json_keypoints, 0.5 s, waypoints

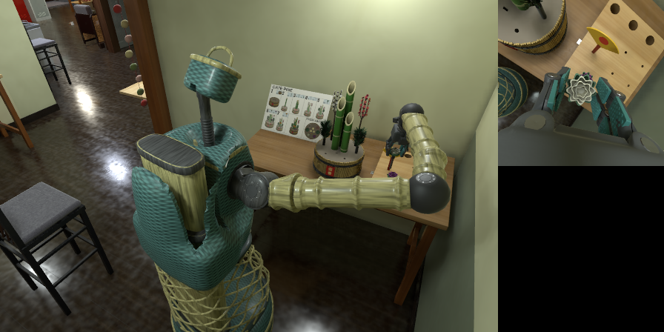R 711 -507 203, 28 14 -95, 45 -89 1, 48. Base. Camera -629 -738 1020, 62 51 -59, 61 -79 -3
{"arm": {"points": [676.8, -524.0, 317.2, 695.4, -477.0, 203.1, 726.4, -537.9, 203.5]}, "base": [0.0, 0.0, 0.000]}

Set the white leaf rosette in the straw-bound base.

{"arm": {"points": [652.1, -333.9, 338.5, 672.3, -290.2, 224.7, 699.1, -342.4, 224.6]}, "base": [-0.1, 0.0, 0.000]}
